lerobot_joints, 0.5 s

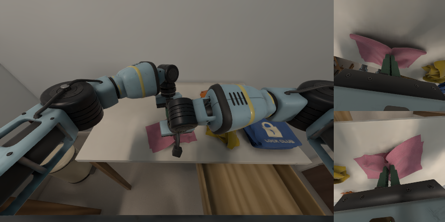R joints 118 21 -97 116 66 -83 87, 464 -28 885, 34 5 -94, -17 99 -1, 8. L joints 116 -1 -95 51 109 -94 -118, 546 -13 884, -33 -6 -94, 18 -98 -1, 2. Torso joints 389. Base. Head 0 46. Camera 201 0 1293, 70 0 -72, 0 -100 0
{"right_j1.pos": 118.2, "right_j2.pos": 21.4, "right_j3.pos": -97.0, "right_j4.pos": 115.9, "right_j5.pos": 66.4, "right_j6.pos": -82.8, "right_j7.pos": 87.2, "right_grip.pos": 7, "left_j1.pos": 116.5, "left_j2.pos": -0.6, "left_j3.pos": -95.3, "left_j4.pos": 50.6, "left_j5.pos": 109.0, "left_j6.pos": -94.4, "left_j7.pos": -118.3, "left_grip.pos": 2, "t1.pos": 388.9, "forward.pos": 0.0, "left.pos": 0.0, "turn_left.pos": 0.0, "pan.pos": 0.0, "tilt.pos": 45.9}

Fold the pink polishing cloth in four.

{"right_j1.pos": 121.5, "right_j2.pos": 21.5, "right_j3.pos": -95.5, "right_j4.pos": 116.5, "right_j5.pos": 70.5, "right_j6.pos": -83.8, "right_j7.pos": 87.0, "right_grip.pos": 4, "left_j1.pos": 119.3, "left_j2.pos": -0.2, "left_j3.pos": -95.3, "left_j4.pos": 51.3, "left_j5.pos": 111.3, "left_j6.pos": -96.0, "left_j7.pos": -117.6, "left_grip.pos": 0, "t1.pos": 390.0, "forward.pos": 0.1, "left.pos": -0.2, "turn_left.pos": 0.0, "pan.pos": -0.1, "tilt.pos": 45.9}
